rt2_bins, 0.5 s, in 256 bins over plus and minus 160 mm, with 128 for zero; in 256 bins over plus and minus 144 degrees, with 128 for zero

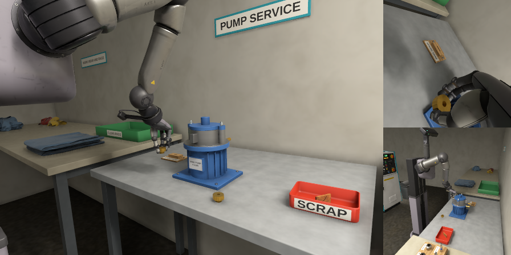R 386 -28 108, 0 -1 -100, 97 25 0, 22, tips 13 20 104, 21 54 106, 4 56 105, -8 34 49. Base. Camera -114 -596 292, 75 64 -15, 64 -76 -5

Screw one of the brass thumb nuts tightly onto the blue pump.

0 174 105 199 128 128 133 233 128 128 128 128 128 128 128 128 128 128 130 126 128 128 128
